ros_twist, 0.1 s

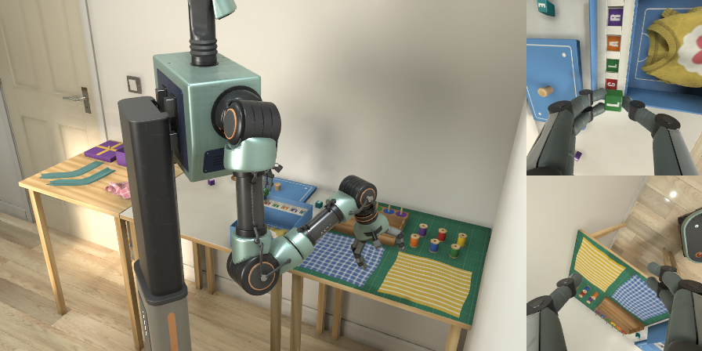R 434 -269 1049, 42 0 -91, -85 34 -40, 92, tips 0 -55 146, 12 54 147, -12 54 147. L 397 395 935, 15 11 -98, -77 -60 -19, 19, tips 0 18 146, 12 -19 147, -12 -19 146. Base. Camera -313 -1114 1819, 38 81 -44, 91 -42 0

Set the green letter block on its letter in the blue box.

right_twist: {linear: {x: 0.000, y: 0.000, z: 0.000}, angular: {x: 0.00, y: 0.00, z: 0.00}}
right_gripper: {position: 0.092}
right_thumb: {thumb_x: 0.000, thumb_y: 0.000, thumb_z: 0.000}
right_index: {index_x: 0.000, index_y: 0.000, index_z: 0.000}
right_middle: {middle_x: 0.000, middle_y: 0.000, middle_z: 0.000}
left_twist: {linear: {x: 0.112, y: -0.069, z: -0.035}, angular: {x: 0.00, y: 0.00, z: 0.00}}
left_gripper: {position: 0.004}
left_thumb: {thumb_x: 0.000, thumb_y: 0.000, thumb_z: 0.000}
left_index: {index_x: 0.000, index_y: 0.000, index_z: 0.000}
left_middle: {middle_x: 0.000, middle_y: 0.000, middle_z: 0.000}
cmd_vel: {linear: {x: 0.000, y: 0.000}, angular: {z: 0.00}}
